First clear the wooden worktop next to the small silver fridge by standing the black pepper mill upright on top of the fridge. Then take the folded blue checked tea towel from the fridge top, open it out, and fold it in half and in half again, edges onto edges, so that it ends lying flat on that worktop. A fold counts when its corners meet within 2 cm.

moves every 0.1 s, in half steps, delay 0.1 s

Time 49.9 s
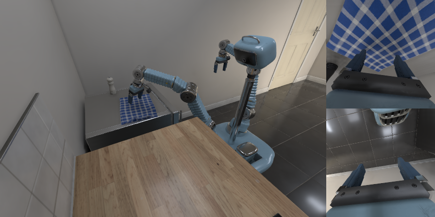C533 R628618583500600500409500458094e675599531 L447627476469594517443496418077e538601450

L494486529503462510497
L494486529503460510500
L494486529503460510500
L495488528501462509500
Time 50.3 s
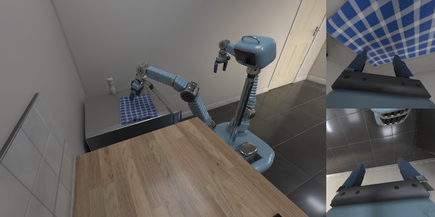C533 R628619583500600500409500458094e675599531 L445625482460591509467495406074e539600450

L494488526501462509495
L494488529503462510500
L494486529503460510497
L495486528503460510500
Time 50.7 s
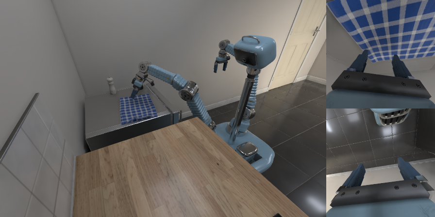C533 R628619583500600500409500458094e675599531 L444623488453588499492495400066e538600454

L495486528503462510497
L496486525503462510500
L496486525503462510500
L496488525502462508500
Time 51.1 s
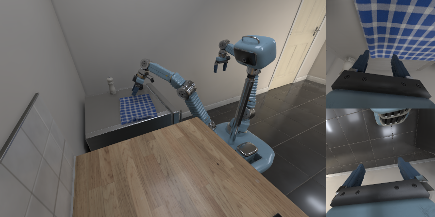C533 R628618583500600500409500458094e675599531 L443621493450586488519497402063e535601460

L495490524502466508496
L498492520501474506500
L500492512501482506500
L501494506500490504500
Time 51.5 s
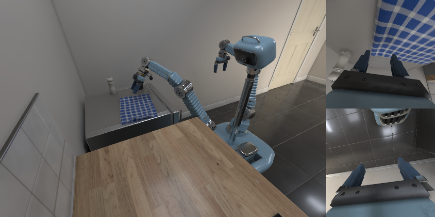C533 R628619583500600500409500458094e675598531 L442620498449583479539500408059e532604469

hold
hold
hold
L500510500497506499500
L497526502492512498497
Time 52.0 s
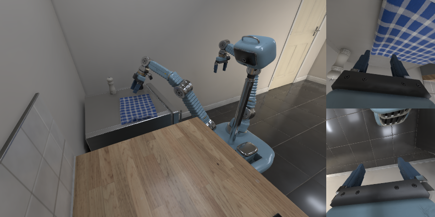C533 R628619583500600500409500458094e675598531 L442619498449583477541500409059e532604470

L491548505486518499500
L491558508487522501500
L496554505489516502500
L501540502496508500500
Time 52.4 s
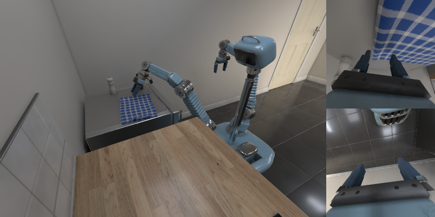C533 R628619583500600500409500458094e675599531 L440628499447581476532493405056e533603467

L503522501
L501506497500500500486
L503504494496500498500
L505502485494500497476
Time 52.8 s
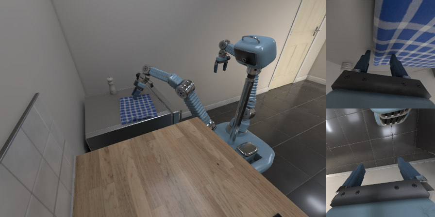C533 R628618583500600500409500458094e675598531 L440633500445580477528492404052e534602465

L506502478490500494500
L505502476488498495490
L504502479488498495490
L506502478491500496490
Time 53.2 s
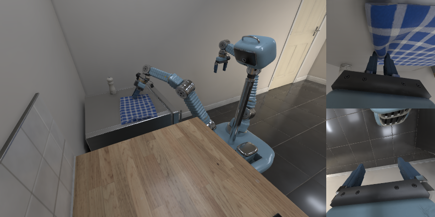C533 R628619583500600500409500458094e675598531 L441633498446580474528487405020e534602465

L507502475494500497490
L504502479497498499494
L503502485497498499494
L501498490500498500495
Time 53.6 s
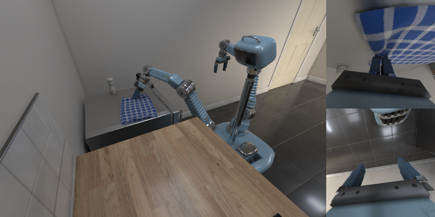C533 R628619583500600500409500458094e675598531 L441633495447580471527484405010e535602464

L502486492504498500500
L503468489507498500500
L504456486508496502500
L505456488508496502500
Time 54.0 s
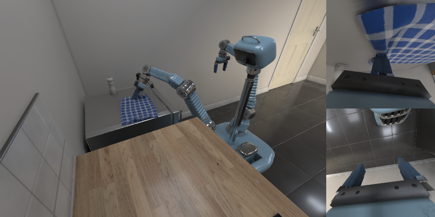C533 R628619583500600500409500458094e675599531 L441631493447580472528485405004e535602463

L505470493506498503500
hold
hold
hold
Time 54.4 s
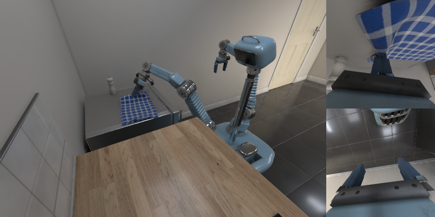C533 R628618583500600500409500458094e675599531 L442626492446580475530490405004e536601462

L505482485505498501500
L509466472513498506500
L518444451524496509500
L522430439530496512500
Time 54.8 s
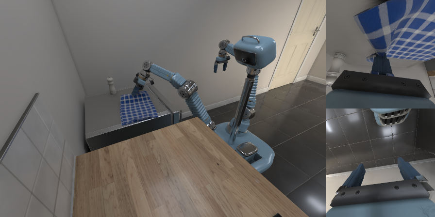C533 R628619583500600500409500458094e675599531 L443621487444580480531498405004e538600456

L527420427532494516500
L527418419531494517500
L531424413525494515500
L533430405519494512500
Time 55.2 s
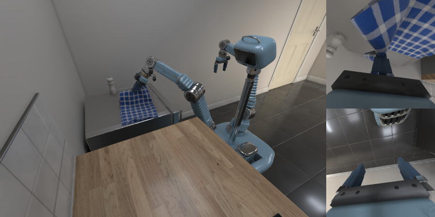C533 R628618583500600500409500458094e675599531 L448607474437577493534518408004e545598444

L537442400509492511500
L539450392502492508500
L540458389495490507500
L542462388492492507500
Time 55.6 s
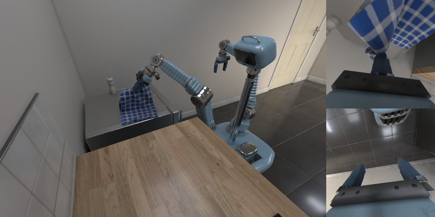C533 R628618583500600500409500458094e675599532 L455596452432573493537526411004e555599430

L543468387486492504500
L543472383481492499500
L543478383474494494500e523508475
L543484383469494490500e520508479
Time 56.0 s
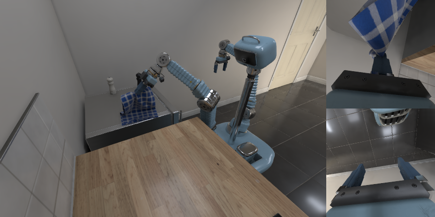C533 R628619583500600500409500458094e675599532 L462592433432571483540518410004e560600424

L544490384464496486500
L543492387461496485500
L543496387460496484500
L542498385462496483500
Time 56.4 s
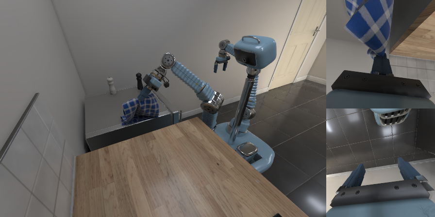C533 R628619583500600500409500458094e675599532 L470590411438570465543493410004e564602420

L543502383466494481500
L545506382467494480500e521508481
L544510384472494479500
L540512394475496480500
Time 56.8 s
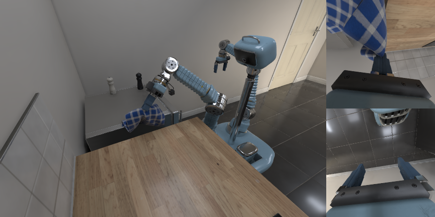C533 R628619583500600500409500458094e675599532 L478591389449568448543467416003e569602418

L531510417482496485500
L522506443487496489500
L513500471
L507498489
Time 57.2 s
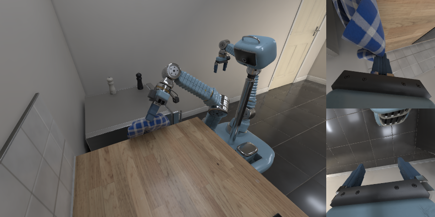C533 R628618583500600500409500458094e675599532 L484594374457566439541454421003e572604415

hold
L502496499498500501500
L502496499
hold
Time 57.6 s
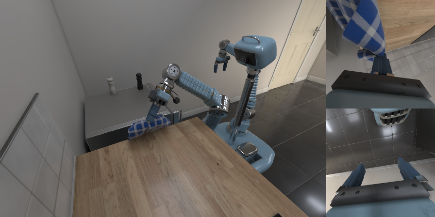C533 R628619583500600500409500458094e675599532 L484594373457566438541453422003e572604415

hold
hold
hold
L500498500
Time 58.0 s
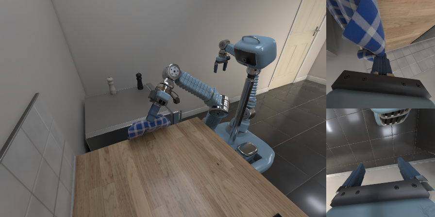C533 R628619583500600500409500458094e675599532 L484594373456566438541453422003e572604415

hold
hold
hold
hold
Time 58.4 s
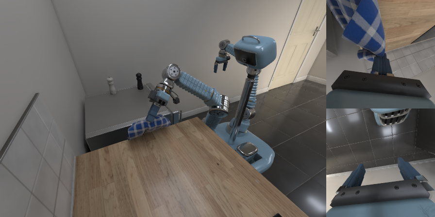C533 R628619583500600500409500458094e675599532 L484594373456566438541453422003e572604415

hold
hold
hold
hold
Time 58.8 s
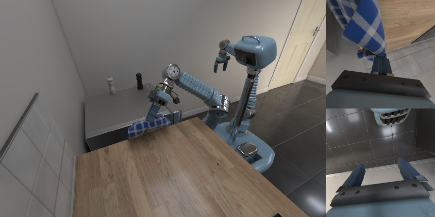C533 R628619583500600500409500458094e675599532 L484594373456566438541453422003e572604415

hold
hold
hold
hold
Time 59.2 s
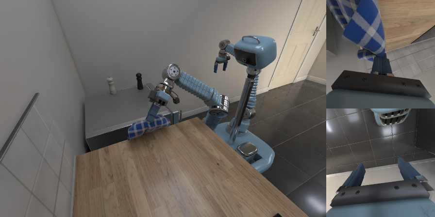C533 R628619583500600500409500458094e675599532 L484594373456566438541453422003e572604415

hold
hold
L514504488505498501500
L528514477514494504500
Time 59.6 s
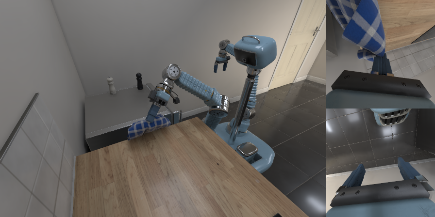C533 R628619583500600500409500458094e675599532 L484594373456566438541453422003e572604415

L546526460523490508500
L557534451528486509500e535526464
L566536443532484511500
L568536442533484513500
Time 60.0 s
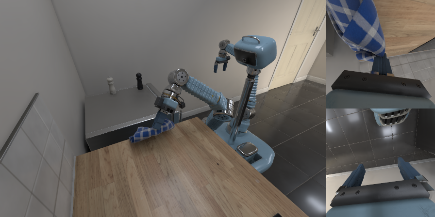C533 R628619583500600500409500458094e675599532 L492600366457572446549468419004e577607410

L568534442535486517500
L566532443536488518500
L561526446535488521500
L559522447534488522500
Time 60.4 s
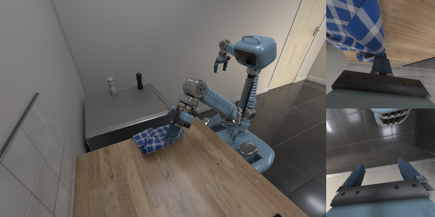C533 R628618583500600500409500458094e675599532 L505607355453578460558493419003e585613403

L559520450534488522500
L559518450534490522500
L559518450534490522500e520542467
L562518448532490523500
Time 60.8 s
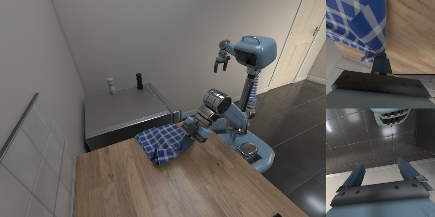C533 R628618583500600500409500458094e675599532 L516611345443578474563520425003e592620397

L566518446530490524500
L566516446527492523500
L555512455522494517500
L540510465514496513500
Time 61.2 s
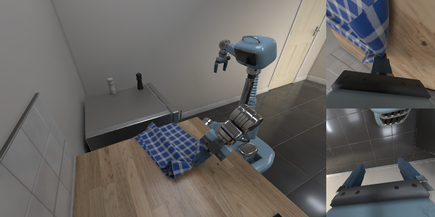C533 R628618583500600500409500458094e675599532 L528615334433572486562545435003e596628392

L520504484507496508500
L509500492
hold
hold
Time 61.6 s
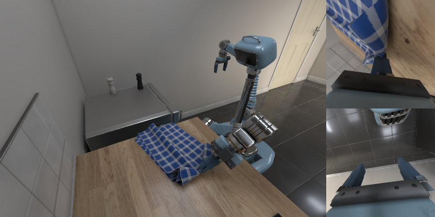C533 R628618583500600500409500458094e675599532 L532616331429570488561551439003e597631390

hold
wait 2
L506500494500500500522
L512500489500500500540
L518498483500500500540
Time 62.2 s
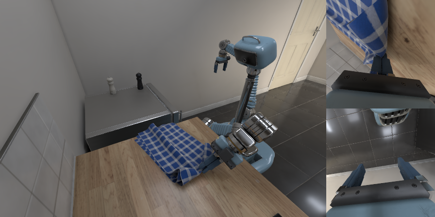C533 R628618583500600500409500458094e675599532 L533616330430570488561550439013e596631390

L518492483499500498531
L517488486495500496500
L514488488488500491507
L506476494477502488500
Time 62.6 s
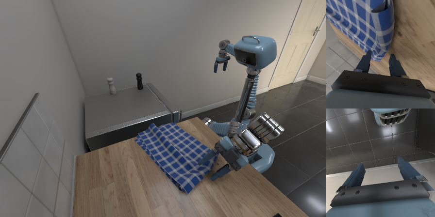C533 R628619583500600500409500458094e675599532 L536614328430571487561549437055e593629390

L502466499468504484504
L503460501464504482500
L500460507463504480507
L490464534468508481500
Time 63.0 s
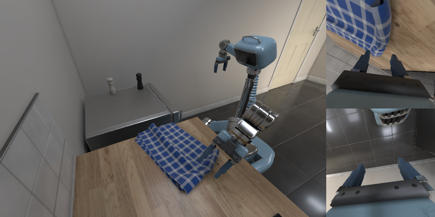C533 R628618583500600500409500458094e675599532 L536609327438574473563528428065e592624394

L477472569475512485508
L469482599482516489500e555496523
L467488614489518493507e550500522
L465492620493518492500e537498520
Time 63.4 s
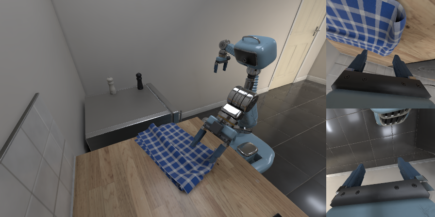C533 R628618583500600500409500458094e675599532 L532604341443574466559509420080e599621399

L462494619496518493507
L463494616496518493500
L465494608496518493500
L473494585497514495500
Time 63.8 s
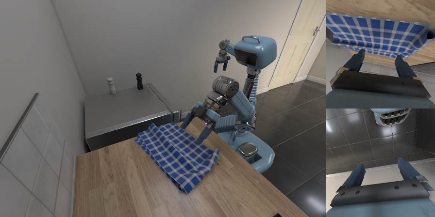C533 R628618583500600500409500458094e675599532 L525603363443576469550503414087e605620403

L481496559498510497500
L491496533
L498498513502504499503
L499498503
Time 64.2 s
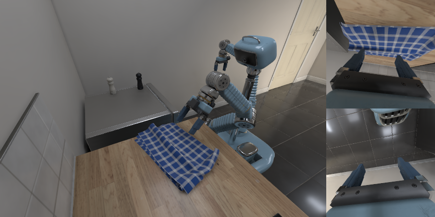C533 R628618583500600500409500458094e675599532 L521603374443576471545500411088e606618406

hold
hold
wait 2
L497514490498500504500
L492532479496500509500
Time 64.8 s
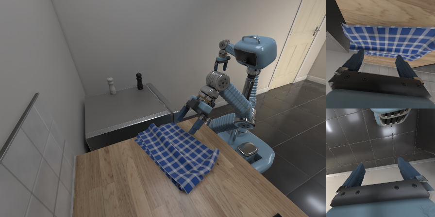C533 R628618583500600500409500458094e675599532 L521603374443577472544500410090e605618406

L486552469494500513500e536550470
L484562465493500516500e538558466
L489558474494500510500e533550474
L496544486
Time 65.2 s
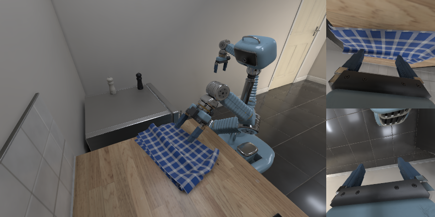C533 R628618583500600500409500458094e675599532 L519612369437571469544500410090e611625401

L500524496
L499508498500498500500
L490502490500492500497
L476502479500484500496
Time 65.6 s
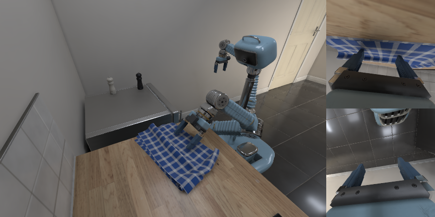C533 R628619583500600500409500458094e675598532 L518617367435569468545500411091e614630400

L465504467502476499490
L455502459502470499503
L451502455500468500500
L448504454500466500500
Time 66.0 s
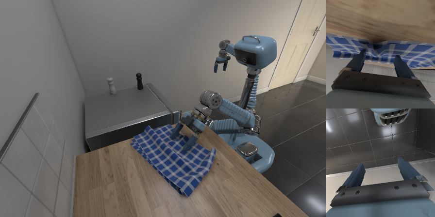C533 R628619583500600500409500458094e675598531 L513617362440569460556501417080e610624401

L451502455500466500500e441462509
L451502455500466500500
L450504453500466500500
L451504455500466500500
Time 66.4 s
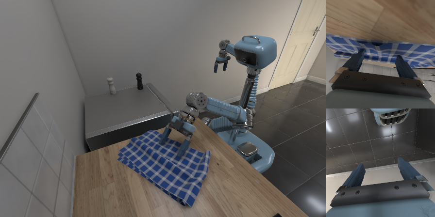C533 R628619583500600500409500458094e675599532 L504617354451569448573500432089e599617403

L451504455500466500500
L453504455500468500500
L469504470500480500500
L485504486
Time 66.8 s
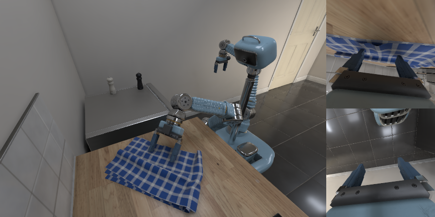C533 R628619583500600500409500458094e675599532 L495618346463569438586500449090e584610406

hold
hold
hold
Le496484521
Le490466547
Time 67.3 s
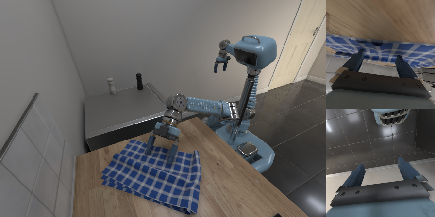C533 R628619583500600500409500458094e675599532 L493617344465569437588500452090e581610407

Le485456566
Le479452579
L499504498502498499500e469452583
Le467466567
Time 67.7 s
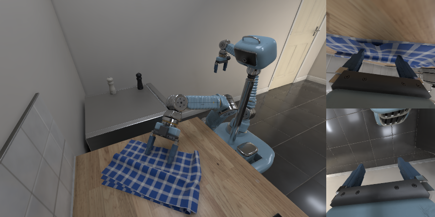C533 R628619583500600500409500458094e675599532 L493617344465569437588500452089e580603417

Le463472563
Le461478560
Le460482555
Le457484550
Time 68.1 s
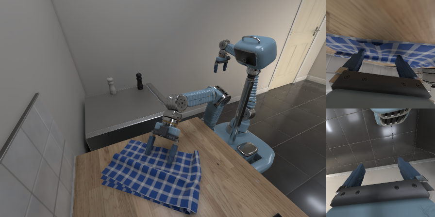C533 R628619583500600500409500458094e675599532 L493617344466569437588500452090e573597429

Le465490536
hold
L499504498
hold
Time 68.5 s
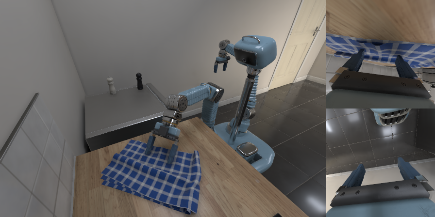C533 R628619583500600500409500458094e675599531 L493617344466569437588500452089e568595436

hold
L479504480500486500500
L460504463497472502500
L447504457489466504500
L452502461482470506500
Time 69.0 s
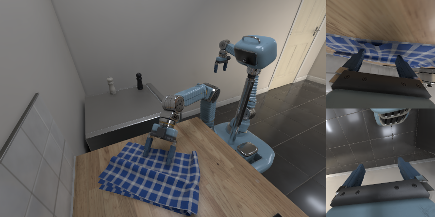C533 R628619583500600500409500458094e675599532 L490617341471569434592500460090e560596437

L464502470482478506500
L474502478486484504500
L485504490492492502500
L493500495
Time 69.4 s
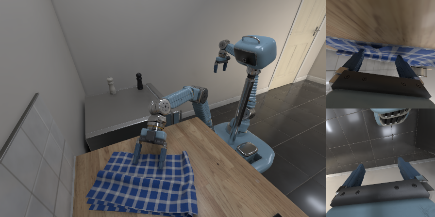C533 R628619583500600500409500458094e675599532 L483617336480560423597500475090e547599438

L498482497
L498462497
L501448497
L503450501
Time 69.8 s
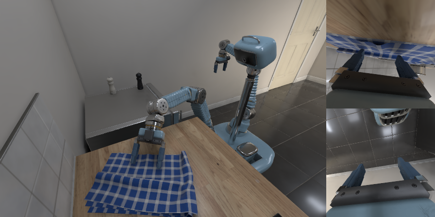C533 R628618583500600500409500458094e675599532 L482614335481559422597500476090e544600439

L501466502
hold
hold
hold
